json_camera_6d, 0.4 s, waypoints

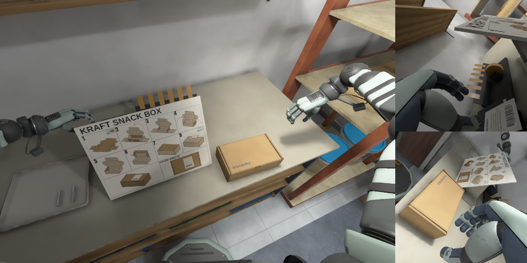R 378 -43 637, 0 62 79, -99 9 -8, 37, tips 13 14 104, 18 64 105, 4 64 105, -10 64 102. L -408 -24 628, 37 25 90, -62 78 3, 35, tips 13 -14 104, 20 -62 105, 6 -62 105, -9 -34 56. Base. Head -2 52. Camera 674, 0 -61 -79
{"right": {"position": [0.378, -0.043, 0.637], "rotation": [0.123, 0.782, -0.611, -0.992, 0.094, -0.079], "gripper": 0.037, "thumb": [0.013, 0.014, 0.104], "index": [0.018, 0.064, 0.105], "middle": [0.004, 0.064, 0.105], "ring": [-0.010, 0.064, 0.102]}, "left": {"position": [-0.408, -0.024, 0.628], "rotation": [0.693, 0.569, -0.443, -0.621, 0.783, 0.034], "gripper": 0.035, "thumb": [0.013, -0.014, 0.104], "index": [0.020, -0.062, 0.105], "middle": [0.006, -0.062, 0.105], "ring": [-0.009, -0.034, 0.056]}, "base": [0.000, 0.000, 0.000], "head": [-0.032, 0.907]}

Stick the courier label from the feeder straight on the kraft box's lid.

{"right": {"position": [0.378, -0.043, 0.637], "rotation": [0.123, 0.782, -0.612, -0.992, 0.094, -0.080], "gripper": 0.037, "thumb": [0.013, 0.014, 0.104], "index": [0.018, 0.064, 0.105], "middle": [0.004, 0.064, 0.105], "ring": [-0.010, 0.064, 0.102]}, "left": {"position": [-0.406, -0.018, 0.635], "rotation": [0.692, 0.573, -0.439, -0.625, 0.780, 0.033], "gripper": 0.031, "thumb": [0.013, -0.017, 0.105], "index": [0.020, -0.061, 0.105], "middle": [0.005, -0.062, 0.105], "ring": [-0.009, -0.033, 0.056]}, "base": [0.000, 0.000, 0.000], "head": [-0.032, 0.907]}
